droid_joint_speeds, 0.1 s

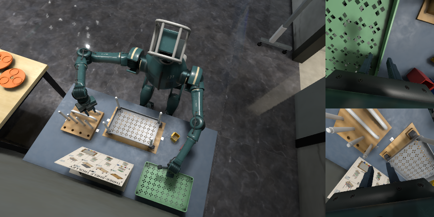R joints 110 70 -99 99 98 -89 -26, 467 -367 902, 14 8 -99, -82 56 -7, 36. L joints 88 19 -120 38 -66 70 -75, 627 255 698, -1 -1 -100, -100 0 1, 41. Torso joints 246. Base. Camera 763 111 1949, -42 -3 -91, -30 95 10

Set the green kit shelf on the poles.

[0.00, 0.00, 0.00, 0.00, 0.00, 0.00, 0.00, 0.67, 0.00, 0.00, 0.00, 0.00, 0.00, 0.00, 0.00, 1.00, 0.000, 0.000, 0.000, 0.00]
